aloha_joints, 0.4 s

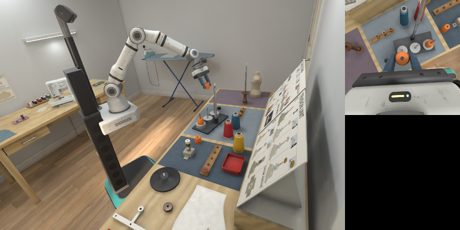R joints 32 33 91 141 -44 83, 550 -427 1031, 1 -53 -85, -100 -1 0, 38. Torso joints 514. Base. Camera -280 -1284 1493, 46 75 -48, 80 -58 -15
[0.565, 0.580, 1.592, 2.455, -0.766, 1.449, 0.35, 0.514, 0.000, 0.000, 0.000]

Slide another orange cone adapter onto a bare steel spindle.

[0.575, 0.631, 1.684, 2.347, -0.592, 1.480, 0.01, 0.514, 0.000, 0.000, 0.000]
